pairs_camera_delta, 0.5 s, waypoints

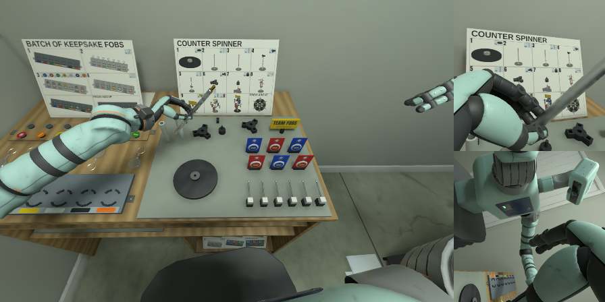R 349 -89 328, -61 46 65, -60 27 -76, 81, tips 13 -10 103, 18 89 104, 3 90 105. L -111 -110 521, 81 21 55, 8 88 -46, 6, tips 12 -29 104, 20 -48 105, 5 -49 105. Base. Head -10 48. Camera 552, 1 -61 -79

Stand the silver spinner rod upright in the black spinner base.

R: position x=+0 y=+0 z=+0 rotation rx=+0.0 ry=+0.0 rz=+0.0 thumb thumb_x=+0 thumb_y=+0 thumb_z=+0 index index_x=+0 index_y=+0 index_z=+0 middle middle_x=+0 middle_y=+0 middle_z=+0 | L: position x=+1 y=+95 z=-41 rotation rx=-7.2 ry=+28.6 rz=-14.4 grip=-6 thumb thumb_x=+4 thumb_y=-21 thumb_z=-8 index index_x=-2 index_y=+10 index_z=-4 middle middle_x=-1 middle_y=+9 middle_z=-4 | base forward=+0 left=+0 turn_left=+0.0
